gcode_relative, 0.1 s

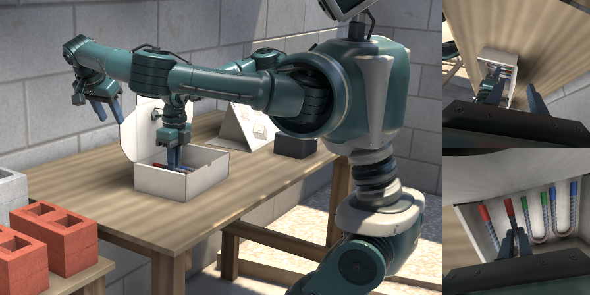R 497 63 845, 1 0 -100, 6 -100 0, 11. L 568 237 1013, 1 -51 -86, 100 5 -2, 45. Base. Camera -424 1324 1398, 50 -82 -30, -85 -53 4

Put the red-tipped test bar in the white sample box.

T1 G91 G1 X0.2 Y0.0 Z-12.7 A0.0 B0.0 C0.0 S0.2
